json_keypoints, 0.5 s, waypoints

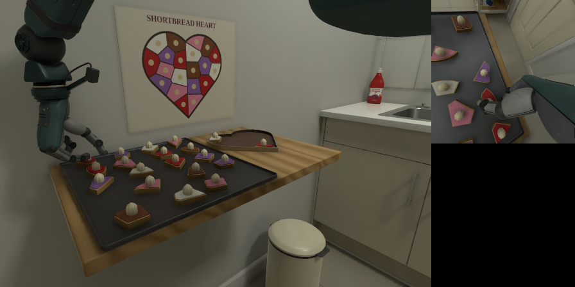R 599 249 45, 21 -57 -80, -28 75 -60, 0, tips 58 27 118, 20 43 118, 5 40 64. Base. Camera 26 406 234, 68 -68 -30, -71 -71 -1
{"arm": {"points": [574.0, 316.7, 140.9, 601.8, 241.4, 51.1, 596.2, 256.4, 39.1], "thumb": [57.6, 27.2, 118.3], "index": [20.3, 42.8, 117.8], "middle": [5.1, 40.0, 64.3]}, "base": [0.0, 0.0, 0.000]}

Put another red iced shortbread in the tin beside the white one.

{"arm": {"points": [574.2, 315.9, 140.7, 602.4, 239.3, 52.0, 595.9, 256.9, 37.9], "thumb": [56.6, 27.2, 118.3], "middle": [5.1, 40.1, 64.3]}, "base": [0.2, 0.0, 0.000]}
